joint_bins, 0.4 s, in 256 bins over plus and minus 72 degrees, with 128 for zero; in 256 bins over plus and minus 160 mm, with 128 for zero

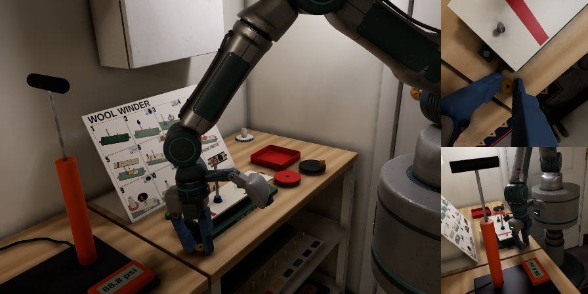R joints -50 48 96 3 43 -75, 382 434 14, -10 -6 -99, -84 -53 11, 24. Torso joints 150. Base. Camera -129 870 517, 66 -65 -37, -71 -70 -6

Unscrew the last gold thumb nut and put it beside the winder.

128 128 128 128 128 128 97 128 128 128 128
